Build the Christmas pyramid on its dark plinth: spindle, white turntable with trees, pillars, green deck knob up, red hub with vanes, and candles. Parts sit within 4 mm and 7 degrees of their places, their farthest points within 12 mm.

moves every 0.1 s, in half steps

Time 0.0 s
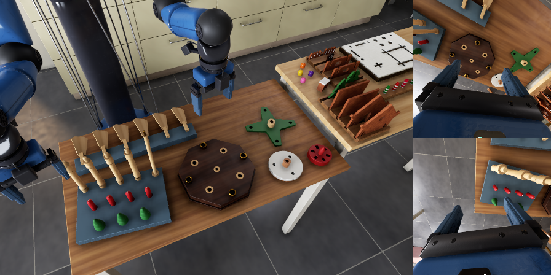C552 R401643327500600500580500560094e376606401 L503635386500600500581500559094e471600456

hold
L493500489498504499500
L484500472495512496500
L470500454491520495500
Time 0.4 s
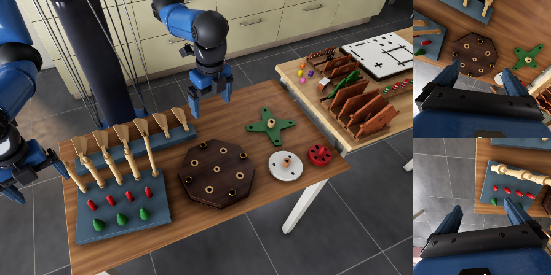C552 R401643327500600500580500560094e376606400 L501635382502600497584500554094e471599455

L457500438489526494500
L446496427486530492500
L437494422483532492500
L431494423484532495500
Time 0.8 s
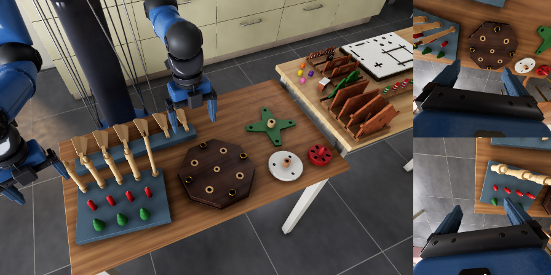C552 R401643327500600500580500560094e376606400 L488635365505599486594500533094e466597449

L427492424482532496500
L420492437482534496500
L412494453481534498500
L407502479483534499500
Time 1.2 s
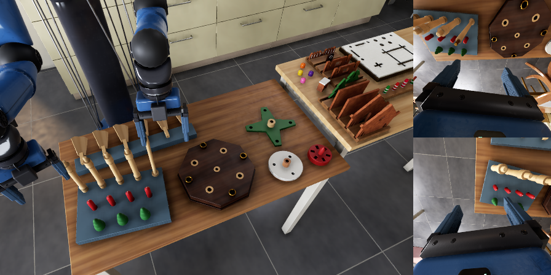C552 R401643327500600500580500560094e376606400 L470634353502596472600500508094e459595446

L404508511487532500500
L414512534490526500500
L428512545492520501500
L446512542496514502500
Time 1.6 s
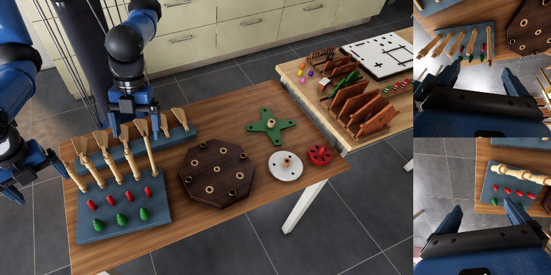C552 R401643327500600500580500560094e376606400 L452636360497594465599500489094e452603456

L464510533499510502500
L479506519499506502500
hold
hold
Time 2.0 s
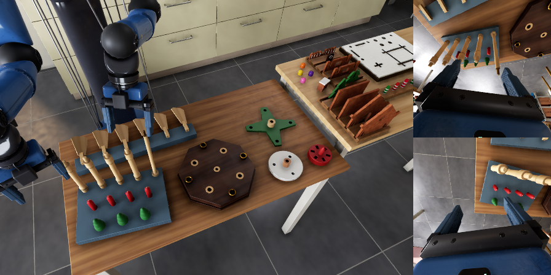C552 R401643327500600500580500560094e376606400 L448637363495593465599500486094e451605461

hold
hold
B501502501
B504509503
B508518505
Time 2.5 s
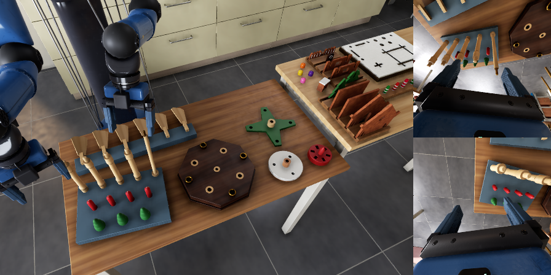C552 R402643327500600500580500560094e378606401 L449637364495594465599500486094e453605461

R506498502 B512528507
B515536510
B518543512
B520549514
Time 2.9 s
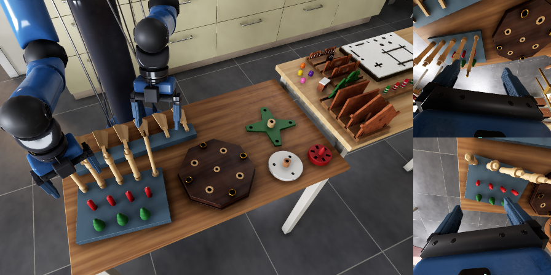C552 R423643332500600500578500562094e397606404 L469637369496594465599500489094e469605467

B522554515
B524557516
B525559517
B525561518
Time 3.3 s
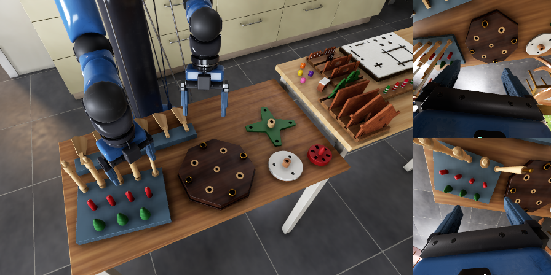C552 R457643340500600500575500566094e427606411 L501637380498594465600500494094e496605477

B525562517
B525561517
B524558516
B522553515
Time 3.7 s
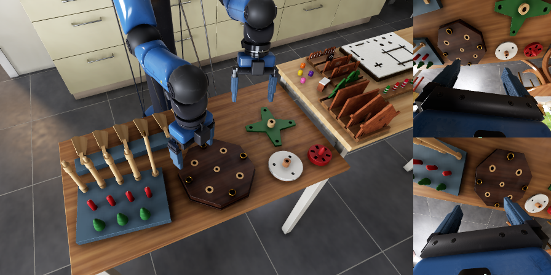C552 R494643351500600500571500570094e459606420 L536637394499594465600501499094e525605490

B520548514
B518542512
B515535510
B511526508
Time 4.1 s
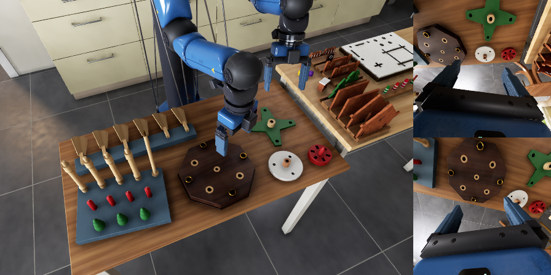C552 R519643360500600500569500573094e482606428 L559637404500594465600501503094e545605500

B508518506
B504510503
hold
hold
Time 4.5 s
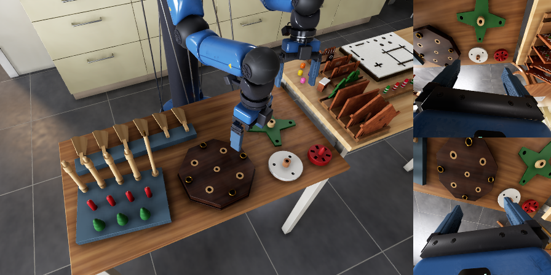C552 R526643363500600500568500573094e488606430 L566637407501594465600501504094e550605503

hold
hold
hold
hold
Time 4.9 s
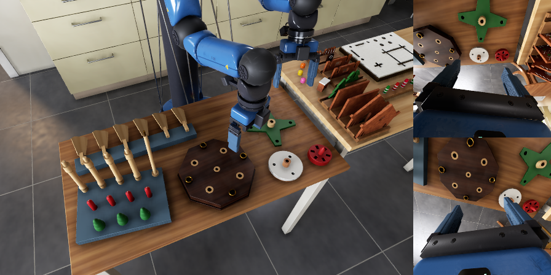C552 R525643363500600500568500573094e488606430 L565637407501594465600500504094e550605503

hold
hold
hold
R479502500499502498500 L481506490497508500500
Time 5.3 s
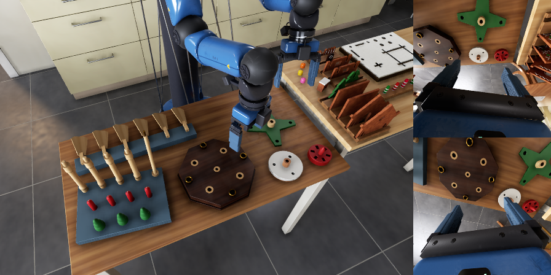C552 R525643363500600500568500573094e488606430 L565637407501594465600500504094e550605503

R458504497496506495500 L463514479493516501500
R434502494493510492500 L444520466489522499500
R417500490491510492460 L426526458487530501500
R404498488489510491460 L415530452484534503500
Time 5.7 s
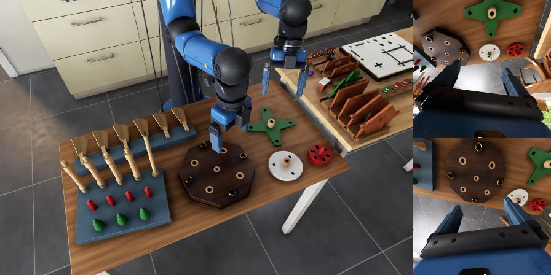C552 R512644361505600495572500569094e481609435 L553642400495591459599500487094e547605502

R402494485488510489460 L410532448483536504500
R404490481487510488500 L407532448483538504500
R405486482485508489460 L409532450481538506500
R403482486485506489465 L409532450482538507500
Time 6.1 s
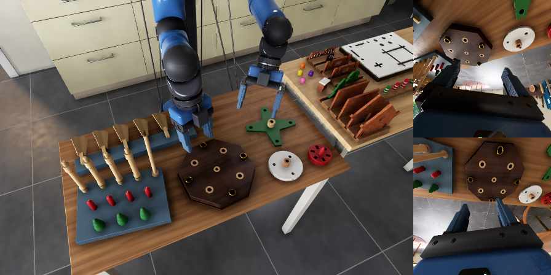C552 R490641357513598484577500564054e472612441 L533649389479585451592500460094e544602497

R403482495486506491500 L410532451484538509500
R402484506488506492500 L417526456485534510500
R402486516492504494500 L427522462488528508500
R412486521493502495500 L445516471492522507500
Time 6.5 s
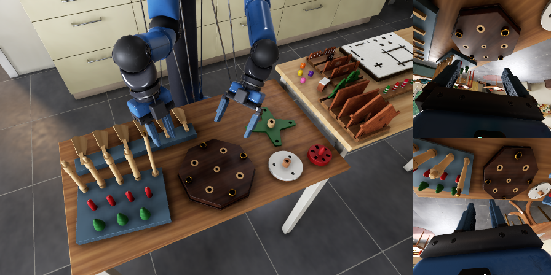C552 R468638358520595475579500561033e467613446 L515656379461578450579500438094e541595487

R425490523496502498500 L465510481494516505500
R445492522497502500500 L482504492
R463494516
R482498510 L501500502
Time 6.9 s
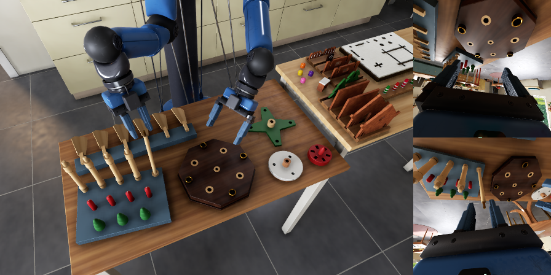C552 R455636363521594472580500560033e465613449 L510657376456575451574500433094e540591482

hold
R500500500
hold
R500502500
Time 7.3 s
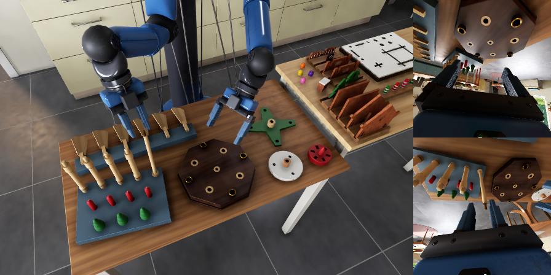C552 R454636363520594472580500560033e465613449 L510658376456575451574500433094e540591482

R506512500498500501500
R511526498496500501500
R513534497
R510534494497500500500
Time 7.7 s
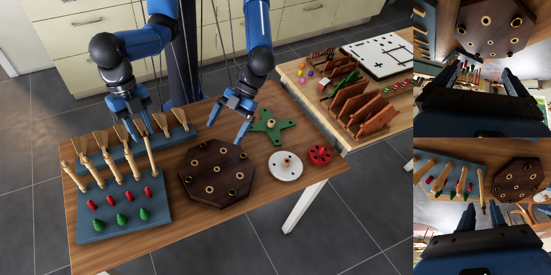C552 R456641363520594471580502560033e466614452 L510658376456575451574500433094e540591482

R508530491498500501500
R506524492
R503514497
hold
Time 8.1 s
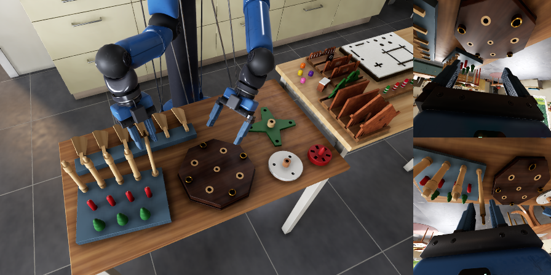C552 R458646361519594470580502560033e466614453 L510658376456575451574500433094e540591482

hold
R500498500500500500467
hold
hold
hold
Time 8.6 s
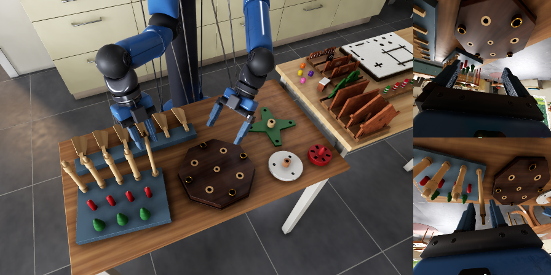C552 R458646361519594470580502560031e466614453 L510658376456575451574500433094e540591482

hold
hold
hold
hold
R500498500
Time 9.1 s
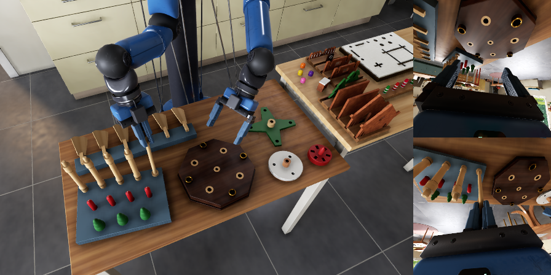C552 R458646361519594470580502560010e466614453 L510658376456575451574500433094e540591482

R500490500
R498480501
R500470503
R501462502
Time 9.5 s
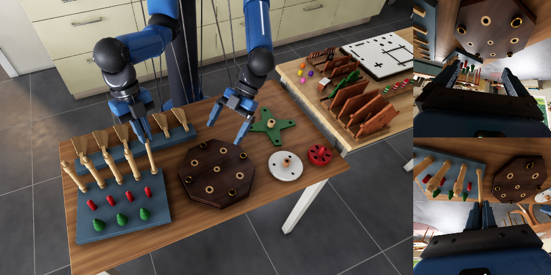C552 R457641361519593470580502560010e466614452 L510658376456575451574500433094e540591482

R506454500
R511452501
R525458502500498500500
R541468504500496500500
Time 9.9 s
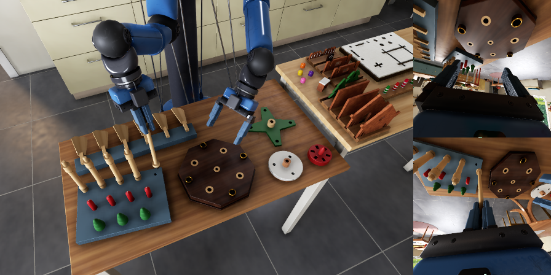C552 R462632362519594470579503561009e466613449 L510658376456575451574500433094e540591482

R562474504502496499500
R581480504502496499500
R593494504502498499500
R598508503500502497500
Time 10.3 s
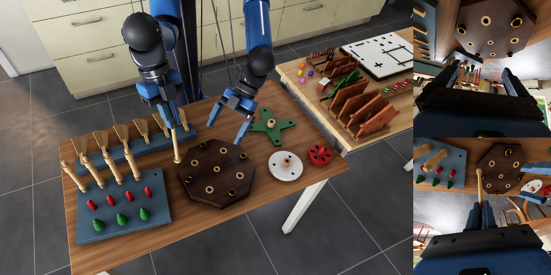C552 R480629362520594472579502562009e469613448 L510658376456575451574500433094e540591482

R596516501
R594522501502502499500
R586524502
R574522502502502499500
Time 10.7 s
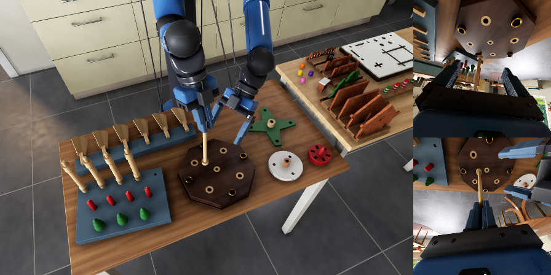C552 R500634363520594472580501561009e472613449 L510658376456575451574500433094e540591482

R554518501
R537512500
R518504500
R504500502
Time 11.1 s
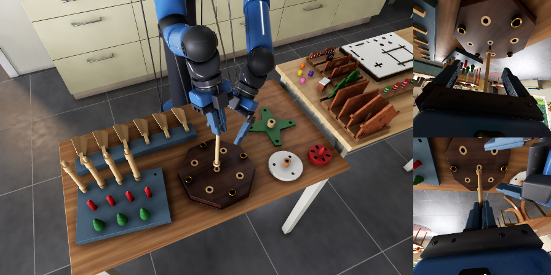C552 R507636362520594472580500560009e474613449 L510658376456575451574500433094e540591482

hold
hold
R501506502
R500516503
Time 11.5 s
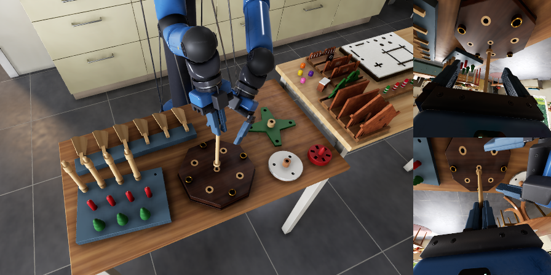C552 R507638363520594472580500560009e474613449 L510658376456575451574500433094e540591482

R500520503
R500518503
R500510500
hold
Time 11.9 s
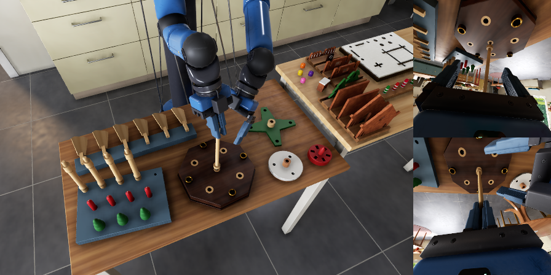C552 R507641363520594472580500560009e473614451 L510658376456575451574500433094e540591482

hold
R502508499 L518492508
R502518499 L539482517498502501500
R502520499 L560472527
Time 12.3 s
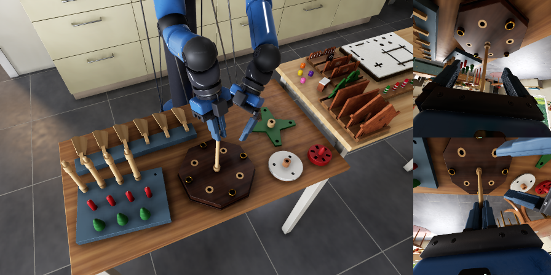C552 R507644363521594473580500560010e473614451 L516655379455575451574500432094e542594485

R502518499 L576464532498502501500
R500508500 L585460537498502501500
R500500500500502500513 L588460537497502503500
L588460537
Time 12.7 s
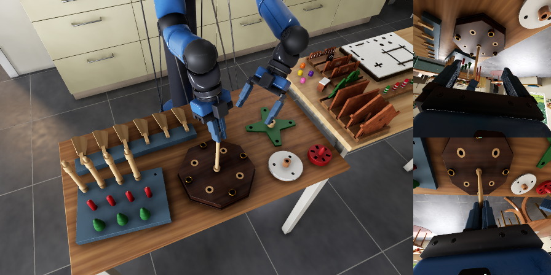C552 R507645363520594472580500560012e473614452 L535646387454574450573499432094e549600494

R500496500 L588460537500502503500
R495478507 L589460539
R493458514500498500522 L589460542497502503500
R497446521499498498500 L586462547495500504500
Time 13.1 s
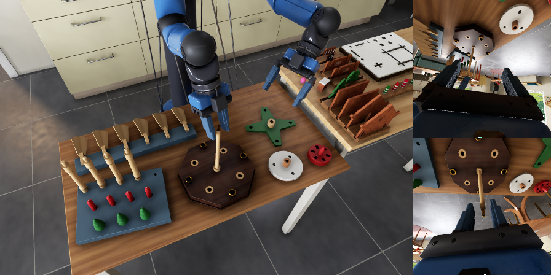C552 R506639364521594472580500560044e473614452 L555637396452572450572500431094e556603500

R510440526496500498500 L584466551495498504500
R531448529493500495500 L581470557495498504500
R549464532491502492500 L576476563494496505500
R567494529486506491500 L567486574491490508500
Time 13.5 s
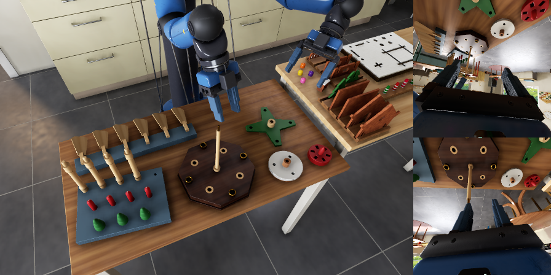C552 R514629371524591466581501559045e473614455 L572631410451568445574499433094e561606509

R578526522483510486500 L552496582491482508500
R580552518481512485500 L531510579501466502500
R576566514481514487500 L515520569512450495500
R572576506482512489500 L502524554519442491500
